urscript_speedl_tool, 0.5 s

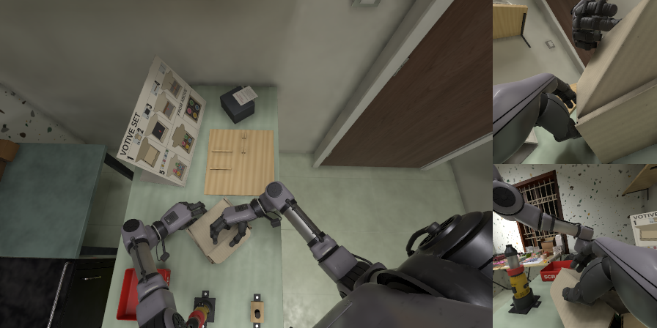R -71 787 42, -41 56 -72, -89 -41 19, 40, tips 16 19 124, 23 75 125, 5 74 125, -11 40 66, -27 38 59. L -178 887 139, 44 86 27, -62 50 -60, 40, tips 15 -19 124, 23 -74 126, 5 -75 125, -11 -40 66, -27 -38 60. Base. Camera 930, 0 93 36, 100 0 0

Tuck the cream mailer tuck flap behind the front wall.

speedl(in_tool([-0.034, -0.004, 0.016, -0.14, -0.26, -0.38]), a=5) # right
rq_move(148) # right
set_thumb([-0.003, 0.000, 0.001]) # right
set_index([0.000, 0.000, 0.000]) # right
set_middle([0.000, 0.000, 0.000]) # right
set_ring([0.000, 0.000, 0.000]) # right
set_little([0.000, 0.000, 0.000]) # right
speedl(in_tool([0.000, 0.000, 0.000, 0.00, 0.00, 0.00]), a=5) # left
rq_move(149) # left
set_thumb([0.000, 0.000, 0.000]) # left
set_index([0.000, 0.000, 0.000]) # left
set_middle([0.000, 0.000, 0.000]) # left
set_ring([0.000, 0.000, 0.000]) # left
set_little([0.000, 0.000, 0.000]) # left
set_base([0.000, 0.000, 0.000])
